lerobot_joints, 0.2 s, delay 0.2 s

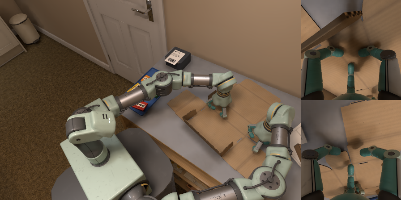R joints 90 29 -91 61 -120 111 36, 607 -235 25, -9 7 -99, -75 65 11, 50, tips 0 -35 134, 28 16 133, -28 16 132. L joints 89 -2 -94 41 -120 104 11, 630 3 2, 1 0 -100, 100 1 1, 40, tips 0 28 133, 25 -14 133, -24 -13 132. Torso joints 244. Base. Camera 62 -367 978, 27 55 -79, 80 -59 -14
{"right_j1.pos": 89.6, "right_j2.pos": 29.2, "right_j3.pos": -90.8, "right_j4.pos": 60.5, "right_j5.pos": -120.0, "right_j6.pos": 111.3, "right_j7.pos": 36.2, "right_grip.pos": 35, "right_thumb_x.pos": 0.0, "right_thumb_y.pos": -35.4, "right_thumb_z.pos": 134.3, "right_index_x.pos": 27.6, "right_index_y.pos": 16.1, "right_index_z.pos": 132.7, "right_middle_x.pos": -27.7, "right_middle_y.pos": 15.8, "right_middle_z.pos": 132.5, "left_j1.pos": 88.6, "left_j2.pos": -2.2, "left_j3.pos": -94.4, "left_j4.pos": 40.8, "left_j5.pos": -120.3, "left_j6.pos": 103.5, "left_j7.pos": 11.0, "left_grip.pos": 28, "left_thumb_x.pos": 0.0, "left_thumb_y.pos": 28.3, "left_thumb_z.pos": 132.9, "left_index_x.pos": 24.6, "left_index_y.pos": -13.5, "left_index_z.pos": 132.5, "left_middle_x.pos": -23.7, "left_middle_y.pos": -13.4, "left_middle_z.pos": 132.5, "t1.pos": 243.6, "forward.pos": 0.0, "left.pos": 0.0, "turn_left.pos": 0.0}

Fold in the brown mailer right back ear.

{"right_j1.pos": 93.0, "right_j2.pos": 26.6, "right_j3.pos": -91.1, "right_j4.pos": 59.8, "right_j5.pos": -119.0, "right_j6.pos": 114.3, "right_j7.pos": 35.6, "right_grip.pos": 33, "right_thumb_x.pos": 0.0, "right_thumb_y.pos": -30.0, "right_thumb_z.pos": 132.1, "right_index_x.pos": 27.1, "right_index_y.pos": 15.9, "right_index_z.pos": 132.5, "right_middle_x.pos": -27.2, "right_middle_y.pos": 15.9, "right_middle_z.pos": 132.5, "left_j1.pos": 87.0, "left_j2.pos": -2.6, "left_j3.pos": -94.4, "left_j4.pos": 39.9, "left_j5.pos": -120.4, "left_j6.pos": 102.3, "left_j7.pos": 11.0, "left_grip.pos": 33, "left_thumb_x.pos": 0.0, "left_thumb_y.pos": 29.3, "left_thumb_z.pos": 133.9, "left_index_x.pos": 25.6, "left_index_y.pos": -16.1, "left_index_z.pos": 136.5, "left_middle_x.pos": -28.2, "left_middle_y.pos": -16.9, "left_middle_z.pos": 136.5, "t1.pos": 243.0, "forward.pos": 0.1, "left.pos": 0.2, "turn_left.pos": 0.0}
